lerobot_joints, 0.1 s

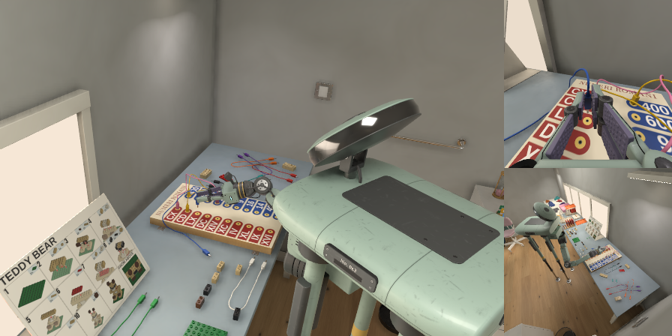R joints 73 55 -68 105 -82 54 -38, 818 -26 888, 60 74 -30, 78 -63 2, 11. Torso joints 594. Base. Camera -331 706 1749, 67 -57 -47, -61 -79 7
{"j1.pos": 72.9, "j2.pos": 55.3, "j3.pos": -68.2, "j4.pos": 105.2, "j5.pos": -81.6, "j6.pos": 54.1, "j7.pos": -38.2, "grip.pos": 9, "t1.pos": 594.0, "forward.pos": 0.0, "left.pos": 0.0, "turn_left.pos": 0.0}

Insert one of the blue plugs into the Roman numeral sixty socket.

{"j1.pos": 74.5, "j2.pos": 51.6, "j3.pos": -69.7, "j4.pos": 105.6, "j5.pos": -82.4, "j6.pos": 52.4, "j7.pos": -39.7, "grip.pos": 0, "t1.pos": 594.1, "forward.pos": -0.1, "left.pos": 0.0, "turn_left.pos": 0.0}
